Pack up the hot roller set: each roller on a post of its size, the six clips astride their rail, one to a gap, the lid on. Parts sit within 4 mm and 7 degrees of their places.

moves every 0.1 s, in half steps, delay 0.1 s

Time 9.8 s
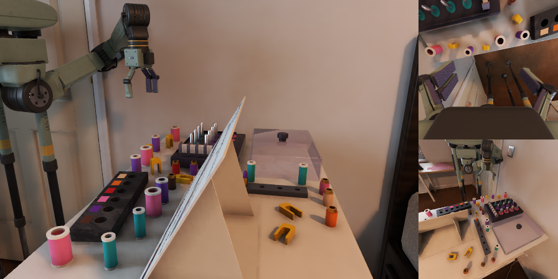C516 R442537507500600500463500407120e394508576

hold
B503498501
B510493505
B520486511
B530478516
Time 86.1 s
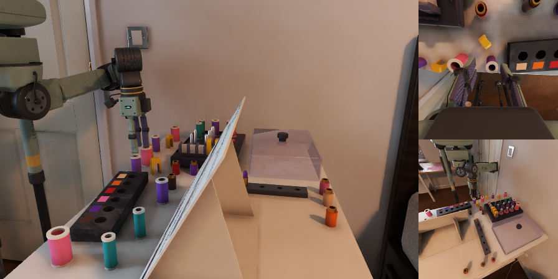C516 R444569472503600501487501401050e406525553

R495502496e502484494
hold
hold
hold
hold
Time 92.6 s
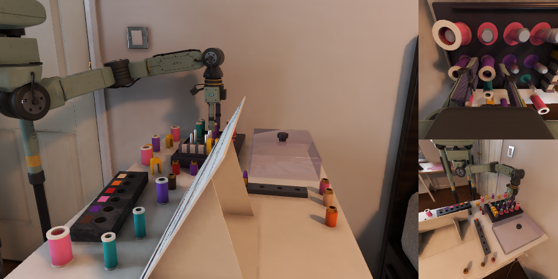C516 R502570533499600500480500402040e414522548

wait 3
R500486500
R498466499
R489442500500502500500e493466497
R475432503500504500500
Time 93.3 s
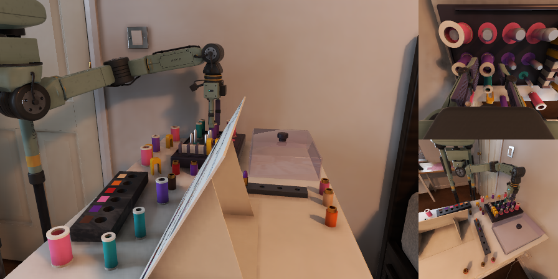C516 R501564533499600500480500402040e414520547

R443460510500506500500
R414504517500510500511e420504547
R403530519500512500500e403516551
R399536517500514500500e401520546
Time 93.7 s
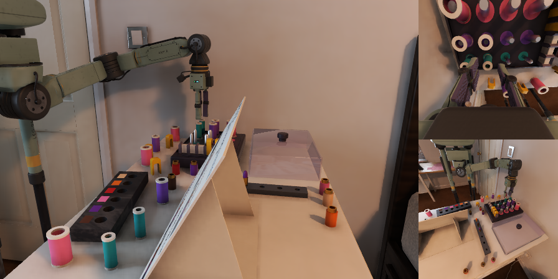C516 R487559536500600501474501403042e403516553

R402538516497514501500e407526537
R404538515497512503500e407528531
R420532512499510502500
R439524509499508502500
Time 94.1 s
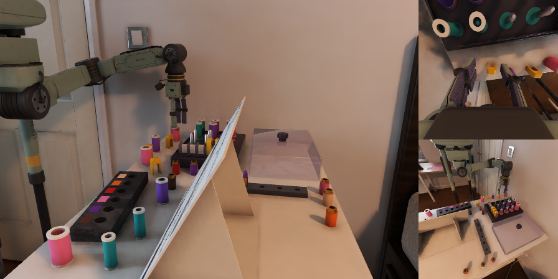C516 R466567539501600501465501406051e382521562

R459518508499506502500
R476512506
R489506502
hold
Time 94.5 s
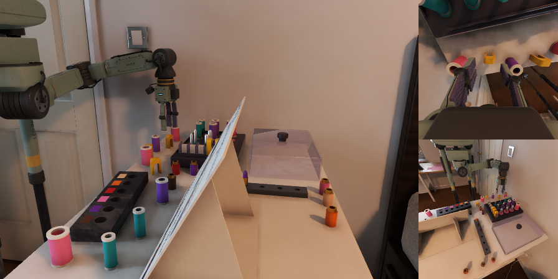C516 R458570541501600501462501408051e372525564

hold
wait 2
R500502500500504500500
R498508499499508502500
R498520499499510502500
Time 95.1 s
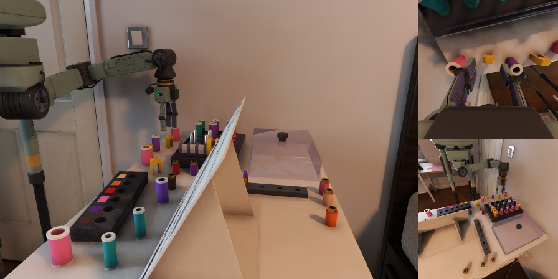C516 R458570541500600501462501408051e372525564

R501532498498510499500e497512501
R501538498498506499500
R498534499500502500500
R498524499
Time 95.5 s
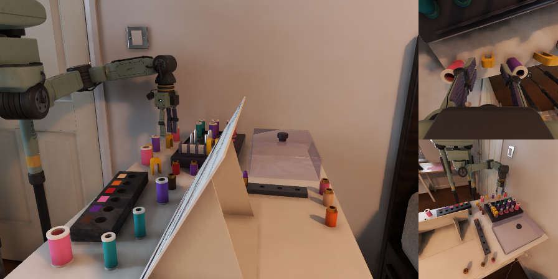C516 R458576540500600499455499411051e372528564

R500514500500500500471
R500508500
R500504500
hold
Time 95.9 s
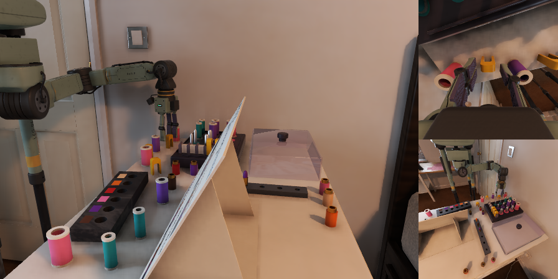C516 R458580540500600500455499411049e371530564

hold
hold
hold
hold
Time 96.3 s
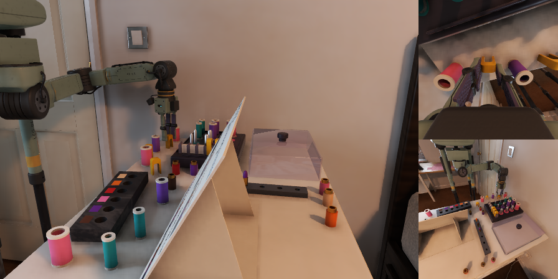C516 R458581540500600500455499411029e371530564

hold
R500484500500500500490
R501466498
R502444477500496500500
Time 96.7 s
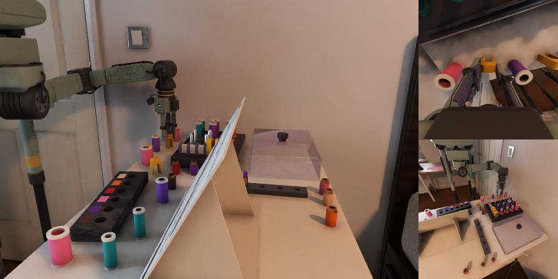C516 R458579540500600500455499411028e371530564

R505430453500492500500e524456492
R509440426500490500500e534454489
R512458406500488500500e548464486
R524472398500488500500e562470483
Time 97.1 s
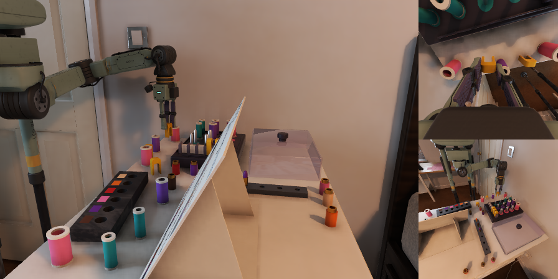C516 R459566531500600500460500409028e376521563

R536476400497488501500e575474477
R552478409497488501500e584476470
R570480418498488499500e592474460
R580480430501488498500
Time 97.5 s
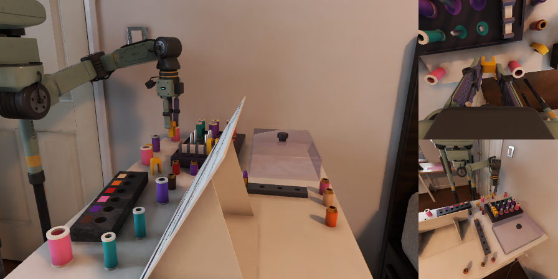C516 R466560509499600500468500405028e392515557

R582482443501488498500
R575484456499490497500
R562488466499492497500e554488461
R539492481501494498500
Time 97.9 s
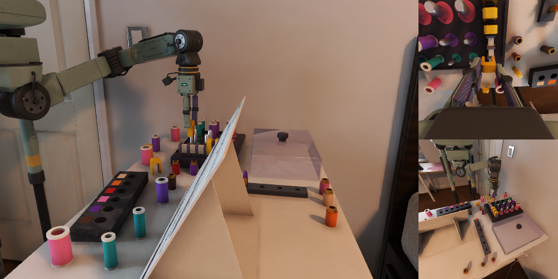C516 R484556496499600500477499403028e411511547

R524494488
R510498495
hold
hold
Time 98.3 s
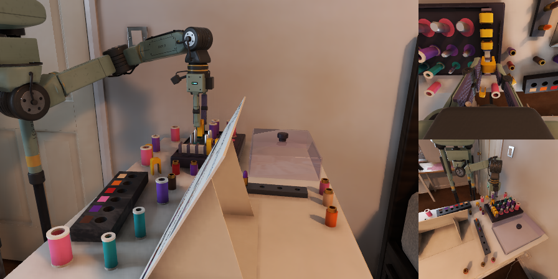C516 R490555492500600500479500402028e417510542

hold
hold
R501510503500498500500
R503522503
R503538503
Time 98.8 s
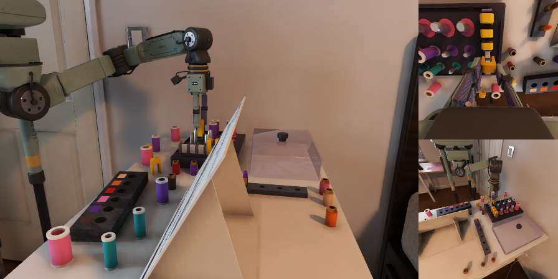C516 R490556493500600500480500402028e416510543

R501552503
R502552501e500520506
R500544500
R500530500500498500500
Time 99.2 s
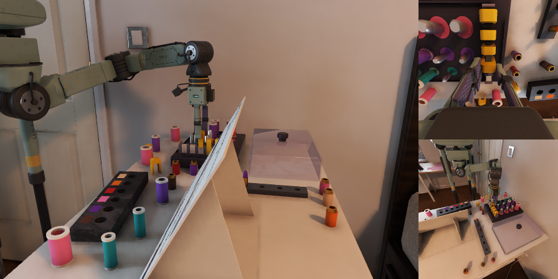C516 R490566493500600500480500402028e417515544

R500520500500498500510
R500508500500500500509
hold
R500500500
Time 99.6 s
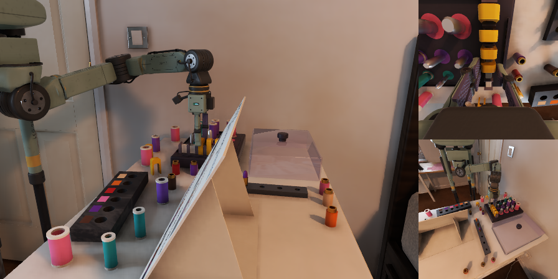C516 R490571493500600500481500402036e417517545

hold
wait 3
R500486500
R496468500
R474458501500504500500
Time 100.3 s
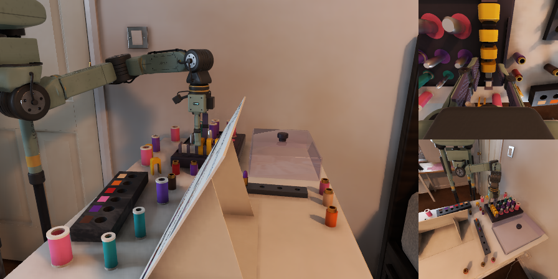C516 R490569493500600500481500402037e417517545

R448458502500510500500e462476520
R421480504500516500500e445486532
R400506509500520500513e430502542
R396520520499520502500e420516547
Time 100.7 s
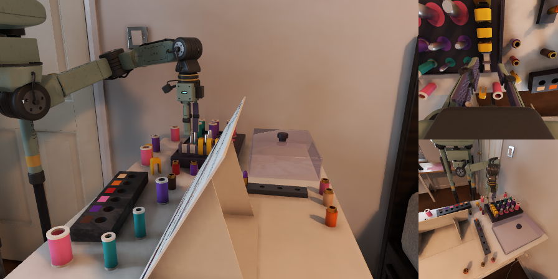C516 R480562494500600500474500404037e409513549

R396522531499522502500e412522546
R403524542499522502500e405524541
R413522548499520502500
R427520545499518502500
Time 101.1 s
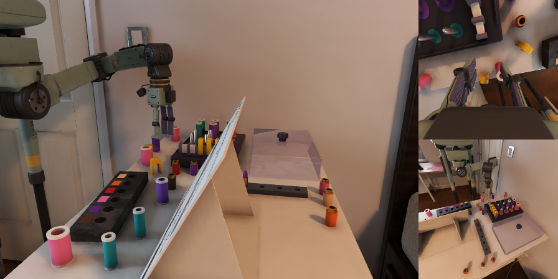C516 R457566500501600500459500409050e389517559

R445514539501514503500
R462510526501510503500
R476506517499506502500
R490504509
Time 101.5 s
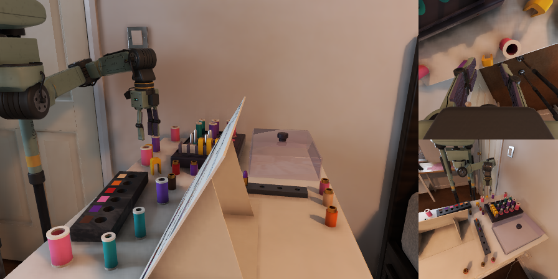C516 R444570508501600500449500414050e374523563

hold
hold
hold
hold
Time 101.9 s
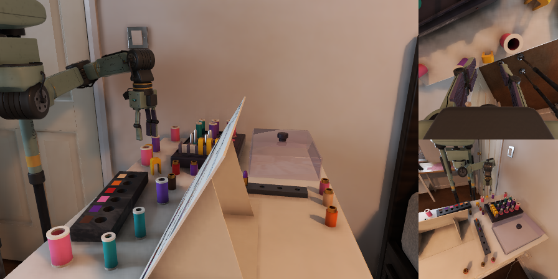C516 R443570509500600500448500415050e372524563

R500502500502496501500
R501506498502490501500
R501514498500484500500
R502524501500482500500
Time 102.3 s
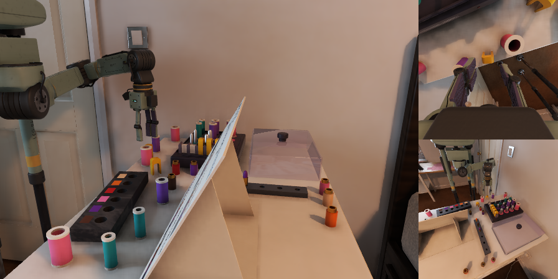C516 R443571509500600501452500412050e373523563

R502534501500488500500e497506501
R501540498
R500532500
R500518500500500500471
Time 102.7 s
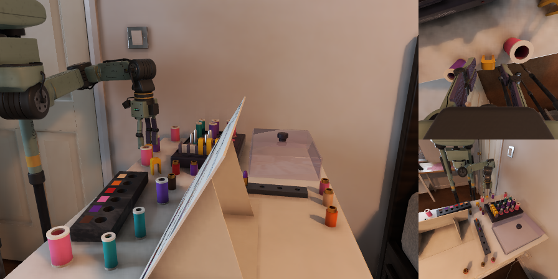C516 R444578509499600500459500409050e372525564

R500508500
R500504500
hold
hold
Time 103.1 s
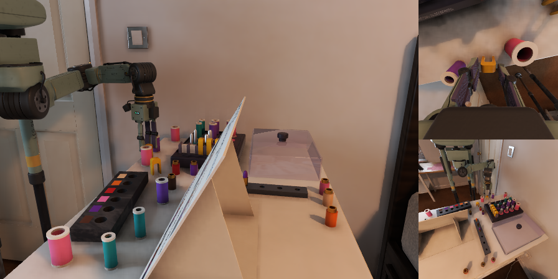C516 R444580509499600500459500409039e373527564

hold
hold
hold
hold
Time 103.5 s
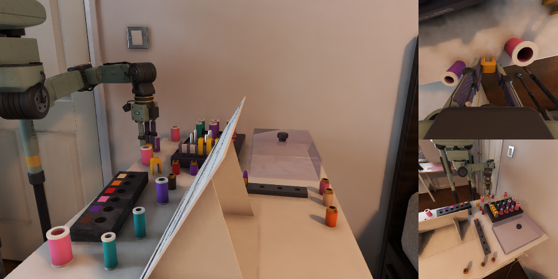C516 R444581509499600500459500409028e372527564

R500486500500500500490
R503470499
R513446494500496500500
R528432489500492500500e532456489
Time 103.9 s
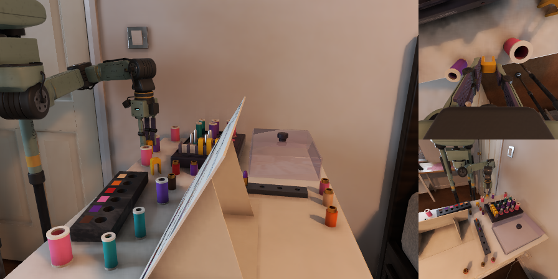C516 R444576509500600500459500409028e373525564

R552436481500490500500e556452483
R575448471500488500500e582462476
R588464467500486500500e589468470
R593470465500486500500e589470463
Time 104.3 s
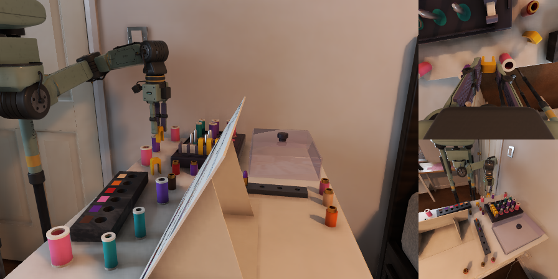C516 R457563504499600500467500406028e385516560

R588474467501488498500e581478462
R585476468501488498500e575482460
R570480473501490498500e558486465
R555484480501492498500e543490471
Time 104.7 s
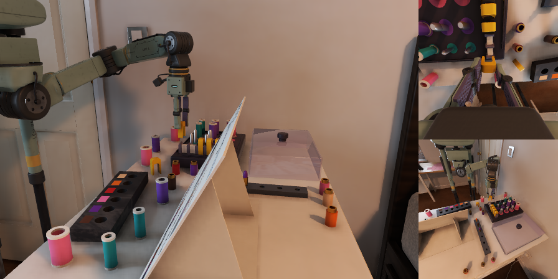C516 R474558497498600500475500403028e404511551

R537490488499494497500e527492480
R522496493e512494490
R510498495501498498500e506500496
hold
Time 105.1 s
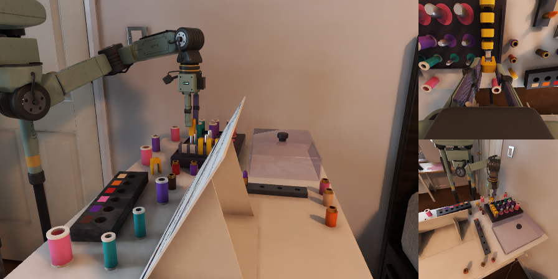C516 R483555494499600500480500402028e411509546

hold
hold
hold
R499510502
R501522503
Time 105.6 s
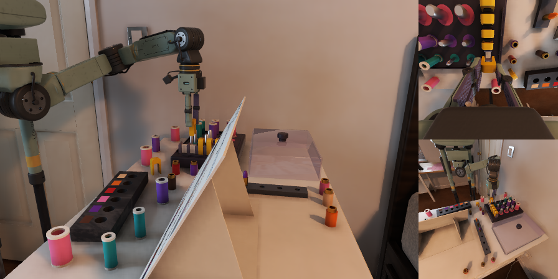C516 R483555494500600500480500402028e411509546

R501540503
R499552502
R500552500e499522508
R500544500e497518507
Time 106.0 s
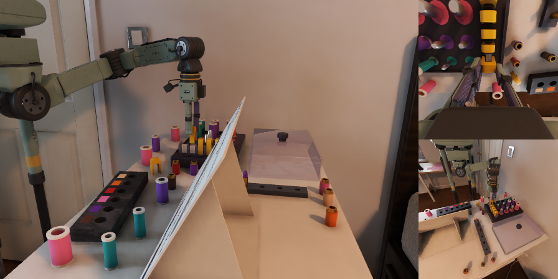C516 R483563494499600500480500402028e412514547

R500530500e499512504
R500518500500500500510e499508502
R500506500500500500509
R500504500
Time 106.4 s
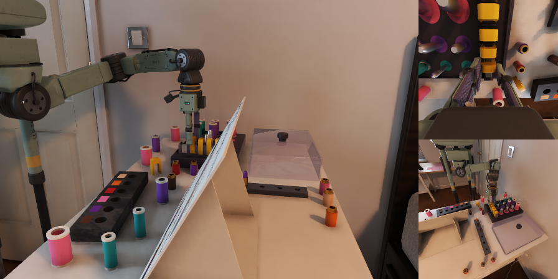C516 R483570494499600500480500402030e411516548

hold
hold
hold
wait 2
R500486500
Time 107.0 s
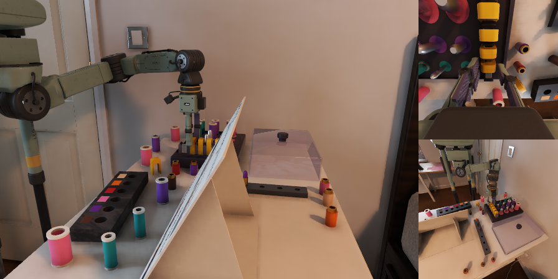C516 R483571494499600500480500402037e412517548

R498470499500502500500
R488460498500512500500
R474460494500520500500
R462474492500528500500e479490511
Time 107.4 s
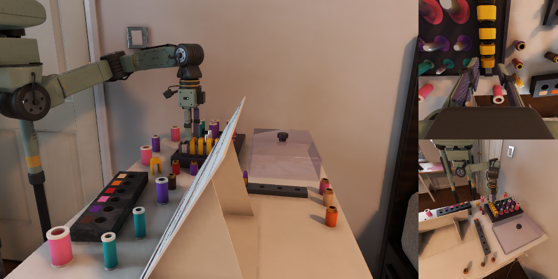C516 R482565494500600500476500403037e411515548

R452494490499534502513e475498516
R449506487499536502500e474508518
R451514483500536500500e479516516
R454516476500536500500e485514511
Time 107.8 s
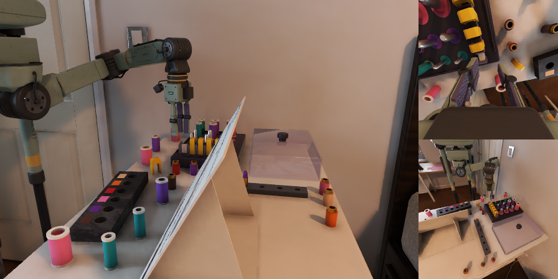C516 R473562492500600500454500411043e406514551

R458516471499536502500e493512508
R462516466499536502500
R465516463499534502500
R470516461500534500500
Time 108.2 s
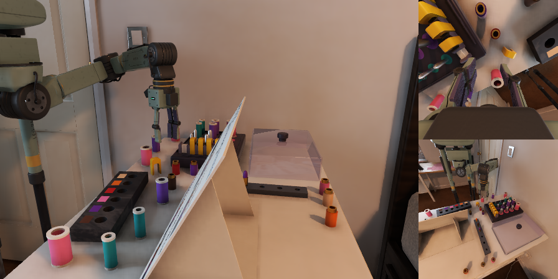C516 R464565487500600500434500425050e404517553

R474514460500532500500
R479512466499528502500
R483508472499522502500e510500495
R490506481498514499500e506498496
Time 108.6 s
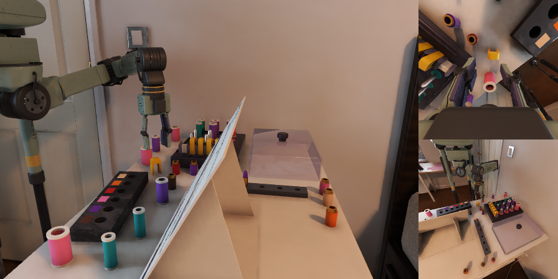C516 R457569478500600500416500446050e407520552

R494504489498508499500
hold
R498500499
hold
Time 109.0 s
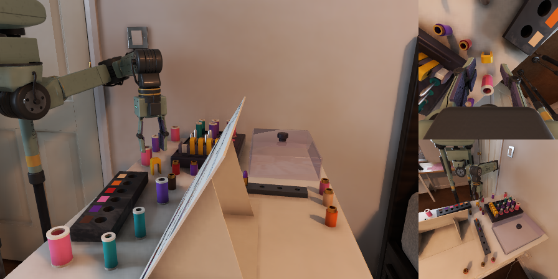C516 R455570475500600500412500452050e408520551

R500500500
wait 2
R504510501502498501500
R506524500502496501500
R504538500
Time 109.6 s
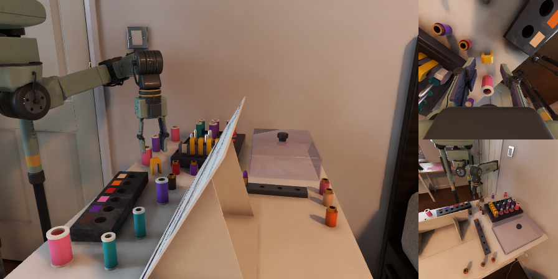C516 R456572475500600500413500451050e408520551

R500544500
R500536500
R500520500500500500471
R500510500
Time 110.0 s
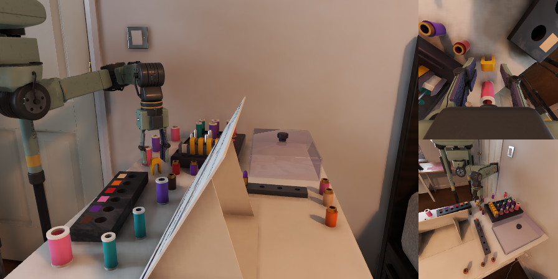C516 R456579475499600500413500451050e409525551

hold
hold
hold
hold
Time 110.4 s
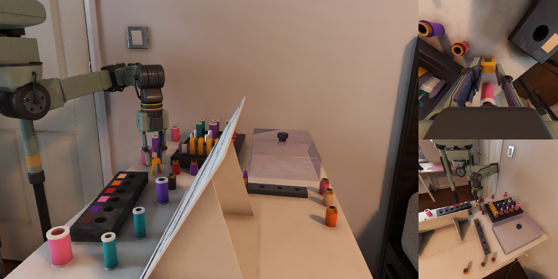C516 R456581475500600500413500451029e409526551

hold
R500488500
R500472500500498500490
R503456503500490500500e497470497
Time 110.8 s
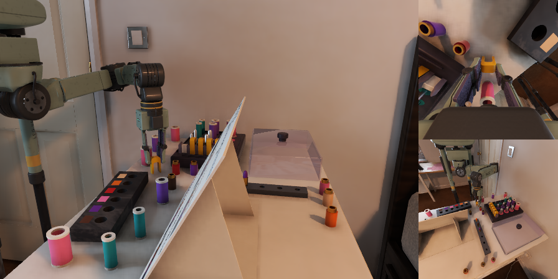C516 R456579475500600500413500450028e409525551

R508446507500480500500e495464496
R512446513500472500500e493466497
R518456520500466500500e493472497
R527466525500464500500e492476499
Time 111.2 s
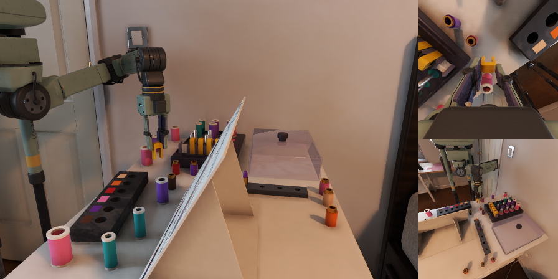C516 R458569476500600500421500439028e408518551

R531472531500464500500
R532476534500466500500
R534478534500466500500
R534482534500466500500
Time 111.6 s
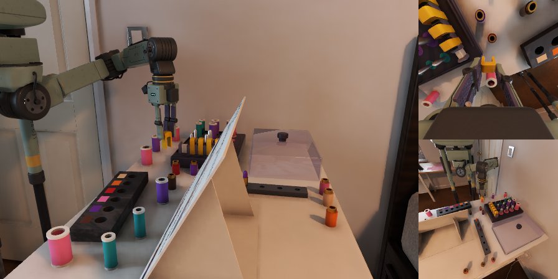C516 R465561484499600500443499418028e406514551

R534482534500466500500
R533480532503466499500e498478495
R531482531503468499500e498476493
R526484527500474500500
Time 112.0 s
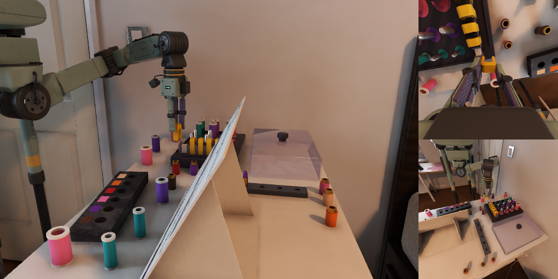C516 R472557491499600500466500406028e406511550

R520490520500480500500
R514492514501486498500
R508496507501492498500
hold
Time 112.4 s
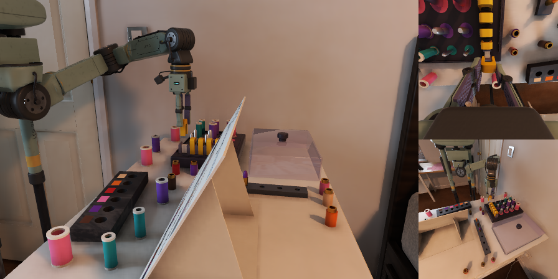C516 R476555495499600500478500402028e406509549

R502500501
hold
hold
hold
R500510500
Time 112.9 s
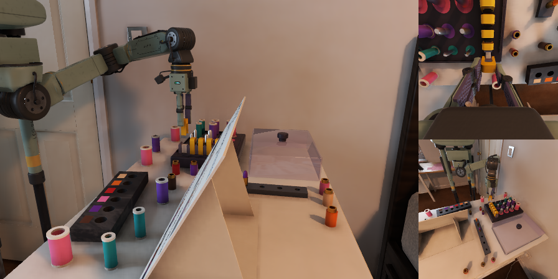C516 R477555495500600500480500402028e406509549

R500522500
R500538500500498500500
R500550500e500516504
R500552500
